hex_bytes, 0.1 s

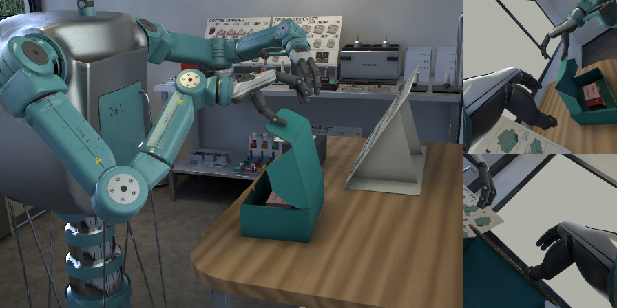R 121 267 1118, 75 67 -2, 67 -75 -2, 54, tips 16 10 124, 21 79 125, 4 79 125. L 178 282 1331, 8 91 -41, -18 42 89, 73, tips 15 -3 125, 21 -91 125, 4 -91 125. Base. Camera 539, -1 31 95, 100 5 0

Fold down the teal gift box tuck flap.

7FD7C98298D97E47F25BF8008008008008008008008008008008008008008008003E7800800800800800800800800800800800800
